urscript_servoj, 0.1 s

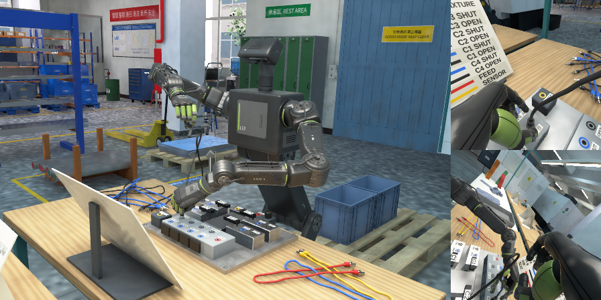R joints -57 136 70 118 113 -21 0, 427 6 354, 15 39 -91, 35 84 42, 12, tips 17 28 106, 17 67 108, 7 43 74, -10 40 65, -21 39 59. L joints 57 41 -64 86 93 -48 11, 527 86 102, -28 -49 -83, -87 49 0, 17, tips 15 -25 125, 15 -69 125, 6 -44 73, -10 -41 66, -22 -40 58. Torso joints 454. Base. Camera 1358 1113 612, -69 -69 -23, -71 70 3
servoj([-0.9931, 2.3668, 1.2161, 2.0576, 1.9676, -0.3688, 0.0012]) # right
rq_move(223) # right
set_thumb([0.017, 0.028, 0.106]) # right
set_index([0.017, 0.067, 0.108]) # right
set_middle([0.007, 0.043, 0.074]) # right
set_ring([-0.010, 0.040, 0.065]) # right
set_little([-0.021, 0.039, 0.059]) # right
servoj([0.9932, 0.7192, -1.1248, 1.5050, 1.6167, -0.8434, 0.1940]) # left
rq_move(209) # left
set_thumb([0.015, -0.025, 0.125]) # left
set_index([0.015, -0.069, 0.125]) # left
set_middle([0.006, -0.044, 0.073]) # left
set_ring([-0.010, -0.041, 0.066]) # left
set_little([-0.022, -0.040, 0.058]) # left
set_torso([0.454])
set_base([0.000, 0.000, 0.0000])

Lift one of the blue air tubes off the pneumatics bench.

servoj([-0.9393, 2.2427, 1.2116, 2.0619, 2.1887, -0.4629, -0.2287]) # right
set_thumb([0.018, 0.027, 0.106]) # right
set_index([0.017, 0.065, 0.108]) # right
set_ring([-0.010, 0.040, 0.066]) # right
servoj([1.0360, 0.7231, -1.1014, 1.4464, 1.6764, -0.9228, 0.0871]) # left
rq_move(214) # left
set_thumb([0.015, -0.026, 0.124]) # left
set_index([0.015, -0.068, 0.125]) # left
set_middle([0.006, -0.044, 0.074]) # left
set_ring([-0.010, -0.040, 0.066]) # left
set_little([-0.021, -0.040, 0.058]) # left
set_base([0.000, 0.000, -0.0002])
